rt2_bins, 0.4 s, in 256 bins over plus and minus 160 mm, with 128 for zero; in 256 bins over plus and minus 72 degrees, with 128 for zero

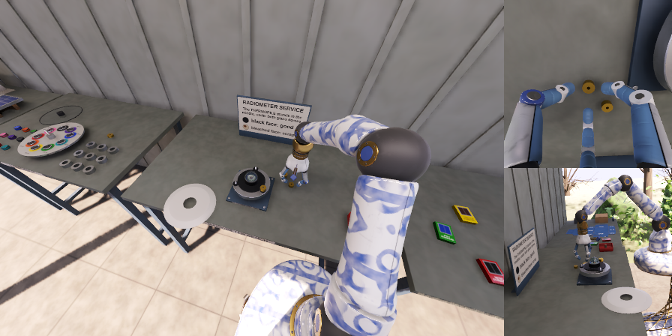R 535 139 53, -1 0 -100, 56 83 0, 47, tips 0 -31 147, 27 16 147, -28 16 147. Base. Head 17 48. Camera 16 174 673, 64 19 -74, 29 -96 0

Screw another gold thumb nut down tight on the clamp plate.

0 128 128 124 128 128 134 171 128 128 128 128 128 128 128 128 128 128 128 128 128 128
